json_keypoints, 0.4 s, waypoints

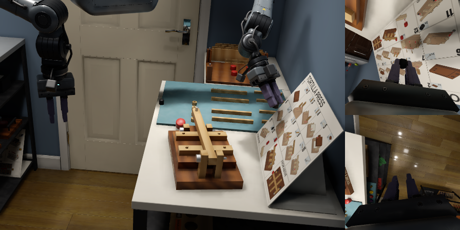R 400 -330 204, 0 0 -100, -17 -99 0, 24. L 549 336 198, 70 8 -71, -11 99 0, 19. Base. Camera 1472 -591 759, -77 45 -45, 48 87 5
{"right": {"points": [399.7, -330.6, 323.9, 403.5, -308.6, 204.0, 396.1, -351.6, 203.8]}, "left": {"points": [464.9, 327.2, 282.5, 547.2, 355.7, 197.7, 551.5, 317.1, 197.8]}, "base": [0.0, 0.0, 0.000]}

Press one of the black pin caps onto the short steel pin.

{"right": {"points": [399.5, -330.7, 324.0, 403.1, -309.0, 204.1, 395.7, -351.9, 204.0]}, "left": {"points": [464.8, 326.7, 282.4, 548.2, 346.6, 197.7, 550.5, 326.3, 197.8]}, "base": [37.1, 49.7, -0.108]}
